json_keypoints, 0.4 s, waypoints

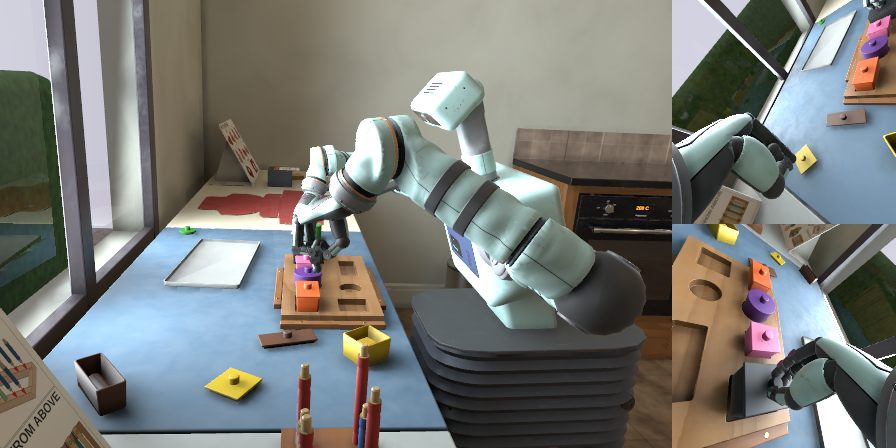R 476 -174 879, -9 -6 -99, 65 75 -11, 10, tips 12 28 104, 20 51 105, 5 50 105. L 476 353 1001, 0 0 -100, -87 49 0, 0, tips 18 -37 68, 14 -41 105, 5 -37 63. Base. Camera 512 1026 1247, -8 -96 -26, -100 7 5
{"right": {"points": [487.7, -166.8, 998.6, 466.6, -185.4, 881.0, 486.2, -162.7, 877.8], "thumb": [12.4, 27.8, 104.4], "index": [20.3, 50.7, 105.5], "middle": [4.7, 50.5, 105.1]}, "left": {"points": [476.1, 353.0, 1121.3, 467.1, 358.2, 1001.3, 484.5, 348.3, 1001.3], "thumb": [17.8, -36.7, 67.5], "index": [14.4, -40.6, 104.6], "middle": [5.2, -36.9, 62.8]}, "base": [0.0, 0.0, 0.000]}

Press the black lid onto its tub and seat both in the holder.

{"right": {"points": [477.0, -180.6, 987.0, 465.5, -187.1, 867.3, 478.5, -172.0, 866.9], "thumb": [12.8, 30.6, 103.7], "index": [19.9, 48.6, 104.8], "middle": [4.7, 49.9, 104.9]}, "left": {"points": [476.0, 353.1, 1121.3, 467.0, 358.3, 1001.4, 484.4, 348.4, 1001.3], "thumb": [17.8, -36.8, 67.6], "index": [13.3, -41.3, 104.8], "middle": [5.2, -36.9, 62.7]}}
